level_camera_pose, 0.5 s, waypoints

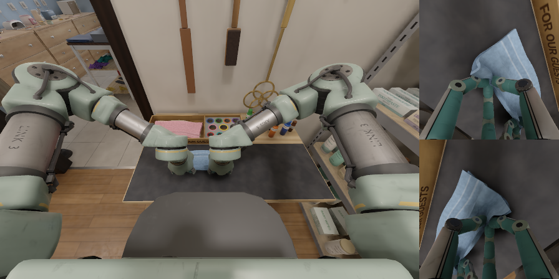R 39 513 291, 0 96 28, 1 28 -96, 1, tips 0 -12 144, 4 5 141, -6 4 141. L -100 512 291, -1 96 28, 0 -28 96, 1, tips 0 11 144, 6 -5 142, -4 -4 140. Base. Head 0 49. Camera 540, 0 75 66, 100 0 0
R510628323500596528501528404001t500500500i500500500m500500500 L475628323499596528500472596001t500500500i500500500m500500500 B500500500 E500500

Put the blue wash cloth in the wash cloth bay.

R505592347500596529501529404017t500523486i478486481m524486480 L470592347499596530500470596019t500477485i475515479m522514481
